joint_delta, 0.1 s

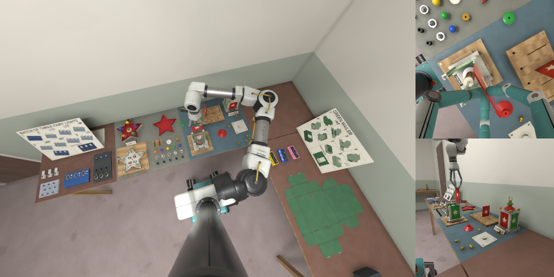R joints 97 36 -92 104 -89 89 -53, 479 -66 282, 7 0 -100, 50 -86 4, 0, tips 0 -4 199, 6 4 200, -4 3 199. Torso joints 427. Base. Camera 38 -22 1146, 35 -10 -93, -28 -96 0

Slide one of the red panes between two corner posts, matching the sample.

R496500498499496496500526t500519492i475484487m522487488 B500500500
